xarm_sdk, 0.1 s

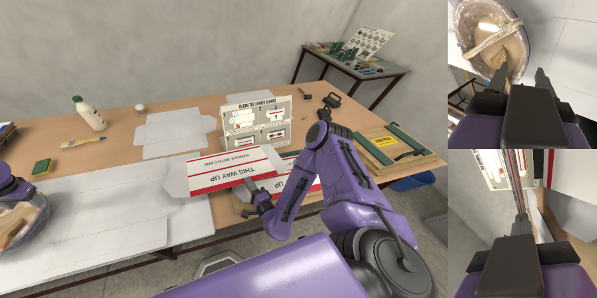R 399 -216 949, 99 10 -10, -10 1 -99, 2. L 520 609 1003, 4 34 -94, -10 -94 -34, 60. Base. Head -17 50. Camera 124 -22 1546, 62 -19 -77, -29 -96 0
right.set_servo_cartesian([398.9, -215.7, 948.8, -95.8, 0.9, -84.2])
right.set_gripper_position(20)
left.set_servo_cartesian([520.4, 608.9, 1002.6, -160.2, 0.0, -5.8])
left.set_gripper_position(538)
base.move(0.0, 0.0, 0.0)
head.move(-16.9, 49.9)

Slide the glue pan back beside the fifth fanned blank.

right.set_servo_cartesian([375.7, -285.6, 949.6, -95.4, 0.8, -85.0])
right.set_gripper_position(0)
left.set_servo_cartesian([520.0, 609.2, 1002.9, -160.0, -0.2, -5.8])
